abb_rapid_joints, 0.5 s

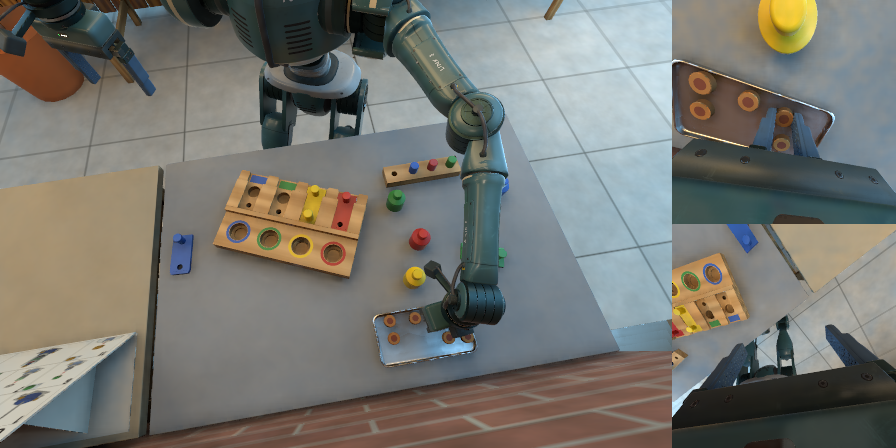R joints 137 49 -106 111 -55 98 -120, 364 -203 315, 0 0 -100, 0 -100 0, 110. L joints 86 46 -105 38 -77 77 -157, 566 500 22, 0 -1 -100, -53 85 -1, 23. Torso joints 390. Base. Camera 694 323 728, -36 -13 -92, -28 96 -3
T_ROB_R: MoveAbsJ [136.7,49.3,-106.2,111.4,-55.2,98.2,-119.8], vmax, fine, tool0;
T_ROB_R: g_MoveTo 110.0;
T_ROB_L: MoveAbsJ [86.0,45.8,-104.8,38.1,-77.0,76.8,-156.8], vmax, fine, tool0;
T_ROB_L: g_MoveTo 23.2;
Set_torso [390.2];
Set_base [0.0,0.0,0.0];

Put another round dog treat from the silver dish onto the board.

T_ROB_L: MoveAbsJ [93.8,50.4,-105.1,49.0,-79.5,82.2,-148.7], vmax, fine, tool0;
T_ROB_L: g_MoveTo 17.8;
Set_base [0.0,0.1,0.0];
